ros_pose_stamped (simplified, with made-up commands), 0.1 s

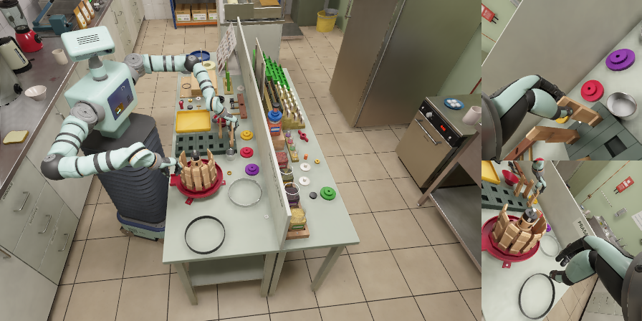R 490 -340 342, 1 0 -100, 71 71 1, 19, tips 12 24 104, 17 55 105, 3 55 105. L 598 184 161, 0 0 -100, -94 -35 0, 7, tips 13 -29 105, 18 -49 106, 4 -49 105. Base. Camera 937 -976 1221, -16 65 -74, 97 24 0
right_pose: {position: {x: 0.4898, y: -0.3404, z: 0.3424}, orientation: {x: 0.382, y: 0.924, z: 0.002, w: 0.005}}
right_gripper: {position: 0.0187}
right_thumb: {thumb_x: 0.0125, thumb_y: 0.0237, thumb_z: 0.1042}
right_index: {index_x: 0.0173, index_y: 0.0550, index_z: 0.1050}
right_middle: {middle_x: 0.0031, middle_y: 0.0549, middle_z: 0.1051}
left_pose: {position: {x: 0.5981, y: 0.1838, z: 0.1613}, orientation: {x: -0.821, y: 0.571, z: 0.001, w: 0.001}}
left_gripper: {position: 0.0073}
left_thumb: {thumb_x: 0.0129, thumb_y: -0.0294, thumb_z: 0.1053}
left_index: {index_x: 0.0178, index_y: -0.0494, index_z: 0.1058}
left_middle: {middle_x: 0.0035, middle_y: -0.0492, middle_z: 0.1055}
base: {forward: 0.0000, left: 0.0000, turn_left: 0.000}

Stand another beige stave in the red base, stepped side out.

right_pose: {position: {x: 0.4900, y: -0.3402, z: 0.3423}, orientation: {x: 0.382, y: 0.924, z: 0.002, w: 0.005}}
right_thumb: {thumb_x: 0.0126, thumb_y: 0.0236, thumb_z: 0.1042}
right_index: {index_x: 0.0173, index_y: 0.0551, index_z: 0.1050}
left_pose: {position: {x: 0.5984, y: 0.1842, z: 0.1610}, orientation: {x: -0.821, y: 0.571, z: 0.001, w: 0.001}}
left_gripper: {position: 0.0000}
left_thumb: {thumb_x: 0.0134, thumb_y: -0.0389, thumb_z: 0.1013}
left_index: {index_x: 0.0173, index_y: -0.0451, index_z: 0.1032}
left_middle: {middle_x: 0.0035, middle_y: -0.0479, middle_z: 0.1039}
base: {forward: -0.0001, left: 0.0001, turn_left: 0.000}
